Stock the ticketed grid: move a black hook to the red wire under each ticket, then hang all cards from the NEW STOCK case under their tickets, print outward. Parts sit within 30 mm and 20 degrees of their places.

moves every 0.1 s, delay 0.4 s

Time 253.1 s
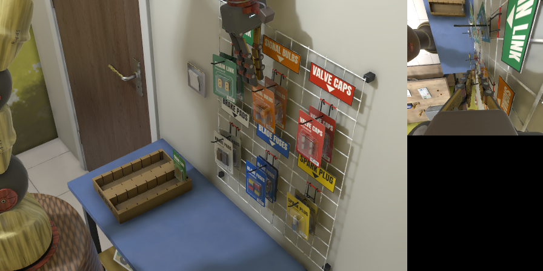C540 R525669505518598492580490559012e424583455

R463510483
R468519496
R475530511499500501500
R478538522498501502500
R478541526
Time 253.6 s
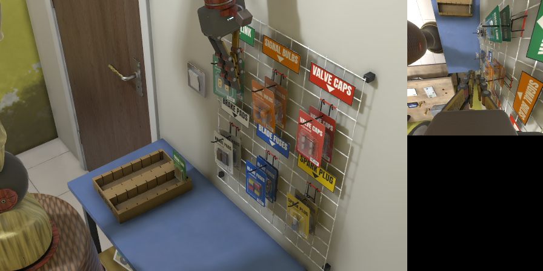C540 R509668495519598493580489559007e408578444

R477540526499500502500
R475539525500501502500
R475539524500501502500
R476540525500501502500
R478540526500501502500
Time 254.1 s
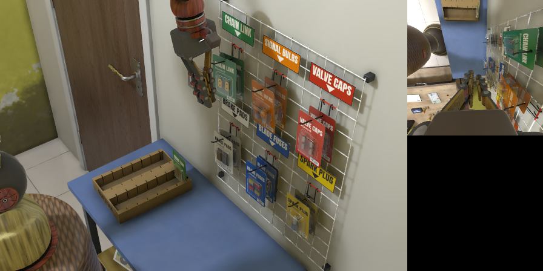C540 R497685503517598490580492559006e409579447

R478541526500501502500
R478541526499500502500
R477540526500500502500
R477540526500501502500
R479539526
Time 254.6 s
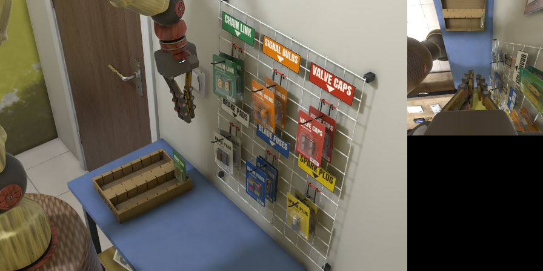C540 R483710519514598487582496557006e416586462

R481540528500500501500
R486540530501500501500
R491541532
R496540534
R501539535501500500500
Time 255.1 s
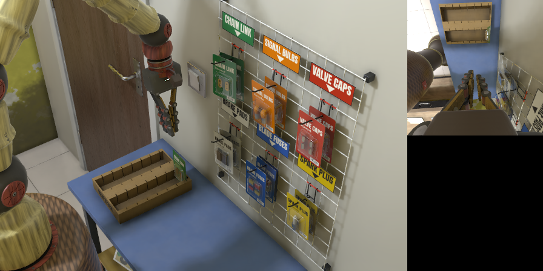C540 R472733534511598484583500557006e421596481

R504538535
R506537535
R505533533
R504528528
R503519519
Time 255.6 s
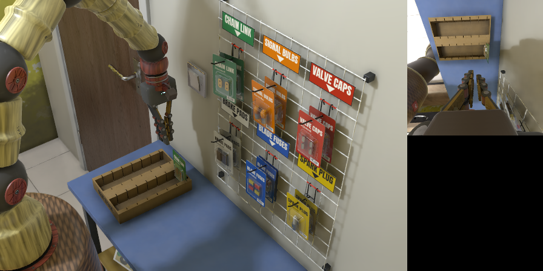C540 R469756553510598484583501556006e427614501

R502510510
R502502504
hold
hold
hold
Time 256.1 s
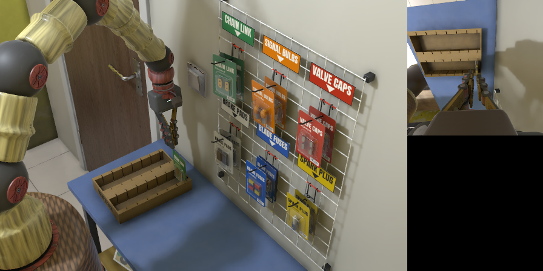C540 R471772568510598484583501556006e431628513

hold
hold
R500498500
R500497500
hold
hold
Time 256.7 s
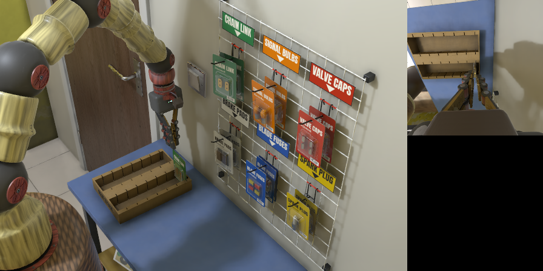C540 R471773569510598485583500556007e431628513

hold
R499503498500500500510
R499509498
R499513498
R499514499501500500500
R500514499
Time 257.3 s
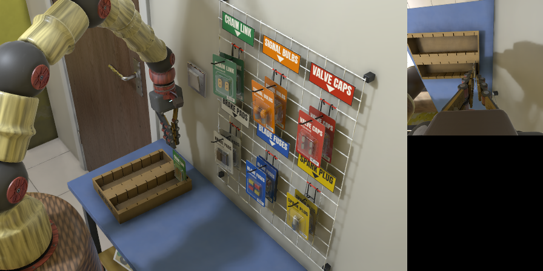C540 R471772569510598485583500556006e431628513

R501511499
R500506499
hold
hold
hold
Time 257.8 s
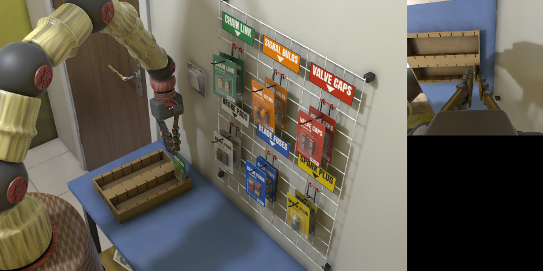C540 R472780569510598485583500556017e433634516

hold
hold
R500498498500500500483
hold
hold
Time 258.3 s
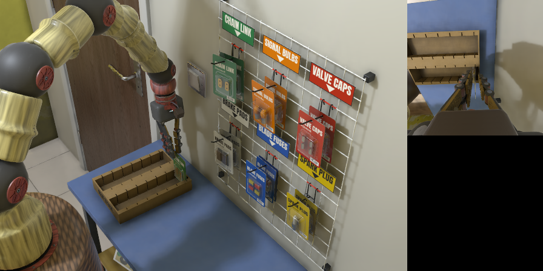C540 R471782569510598485583500556017e433634516

hold
hold
hold
R499495499
R499490499
R499482499
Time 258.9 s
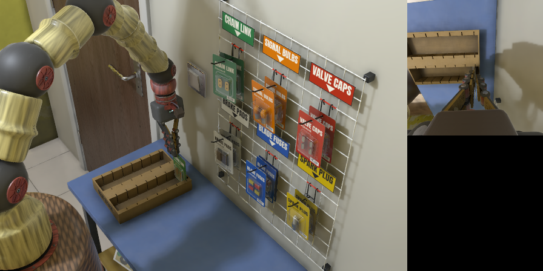C540 R472782569510598485583500556001e433634516

R499473498
R500466498
R500463498
R499459498
R499452498
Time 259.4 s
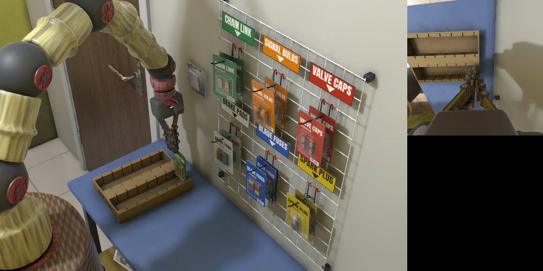C540 R471775569510598486583500556000e431630514

R499448494
R498448488
R497449481
R497452474
R496456468
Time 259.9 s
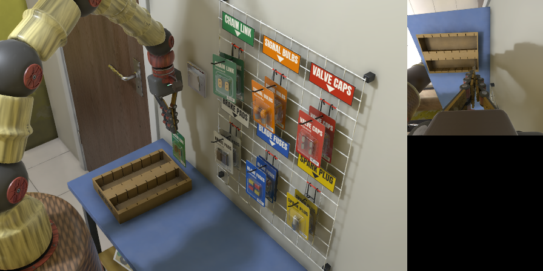C540 R471752568510598486583500556000e427615505

R495458465
R495459465
R496459465
R499458466
R502456468
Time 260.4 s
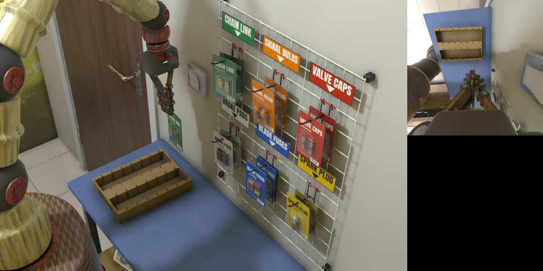C540 R470730556510599486583500556000e422601492

R507455471
R511455473499499500500
R514455474499498500500
R515454475
R517454477500498500500
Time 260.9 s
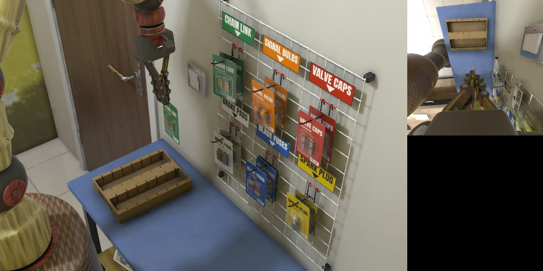C540 R470707539510599486583500557000e415588472

R518455478
R520460483499499500500
R523468492499499500500
R526478503
R527487511
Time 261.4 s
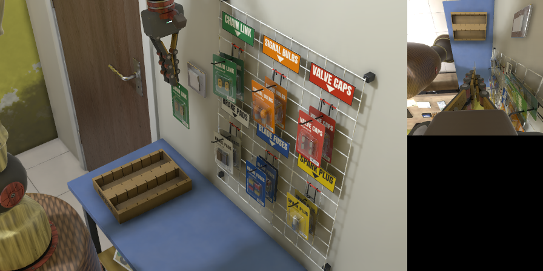C540 R479681525510599487581500559000e409580455

R524493512
R516497509
R507497504
R501497499
hold
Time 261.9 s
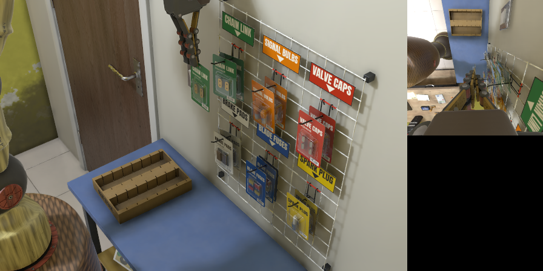C540 R492671528509599486580501560000e416582460

hold
hold
hold
hold
hold
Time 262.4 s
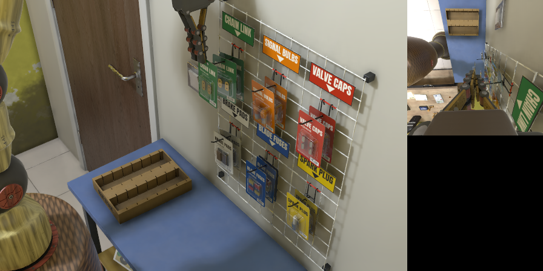C540 R494670529510599486580500560000e417582461

hold
R499499498
R501499500500500499500
R503499501
R503499502
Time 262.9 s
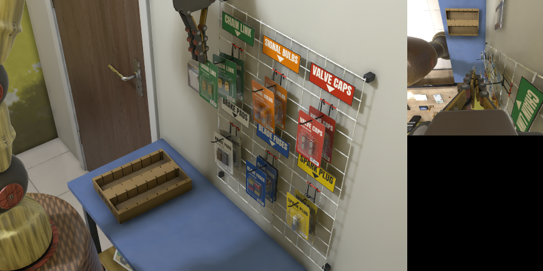C540 R495670529510599486580500560000e417582462

R503499502
R503500501
R502500500
R502501500
R502501500
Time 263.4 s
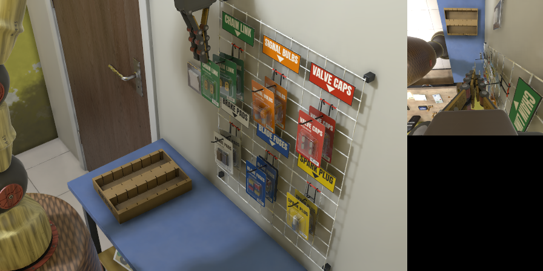C540 R496671531511598486580500560000e418583463

R503501501
R503500501
R503500501
R503499501
R503499501
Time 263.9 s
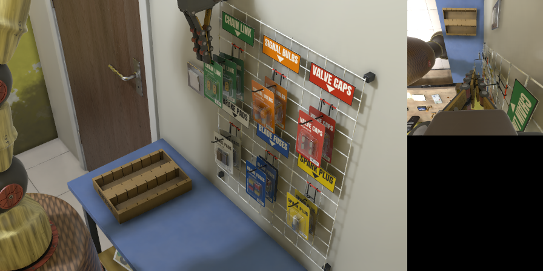C540 R498672532511598486580500560000e420584465

R503499501
R504499501501500498500
R504499501502500497500
R503499501503499497500
R503499501503500496500
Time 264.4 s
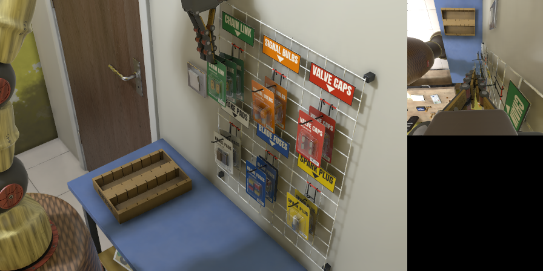C540 R500673534511598486580500560000e422585466

R503499501503500496500
R503499502503500496500
hold
R500498499501500499500
R498498497
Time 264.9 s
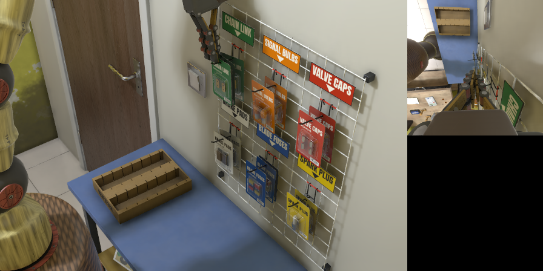C540 R503673535517598490580492560000e420584465

R496498495
hold
hold
R499498498
hold
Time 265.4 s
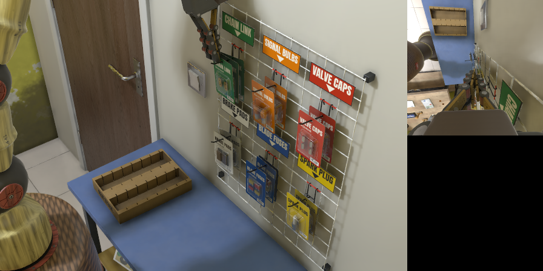C540 R503673535519598492579489560000e419584464

hold
hold
R498497497
hold
R498497497
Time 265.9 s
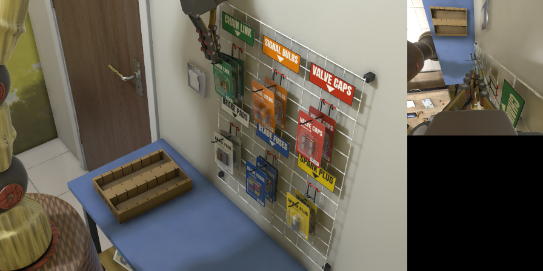C540 R502673535519598492579489560000e419584464

hold
hold
hold
R499499498500500500510
hold
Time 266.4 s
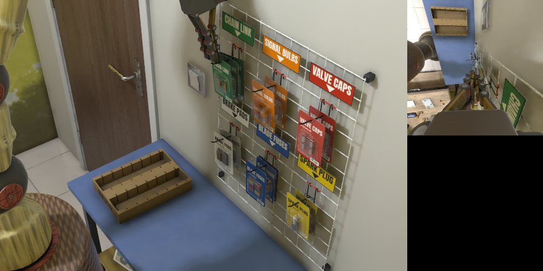C540 R502673535519598492579489560000e419583463

R499496498
R499490498
R499486498
R498483497500500500492
R493485493
R485491488
R478497482
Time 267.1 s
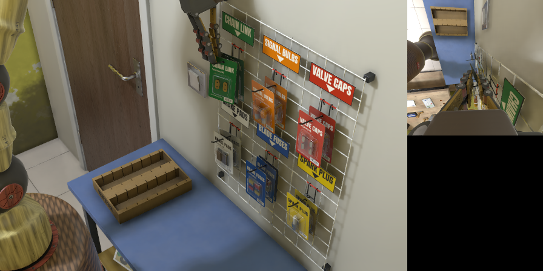C540 R502672535519598492579489560016e418583463

R474498479
R477498481
R484498486
R492499493
hold
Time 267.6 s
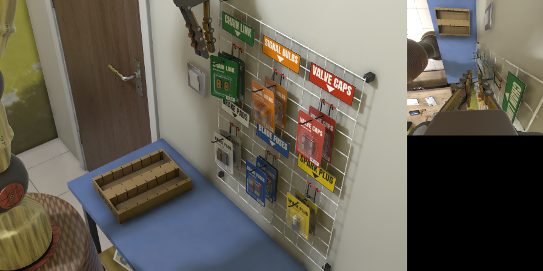C540 R495667529519598492579489560009e411580455

R500499499
hold
hold
hold
R498498497
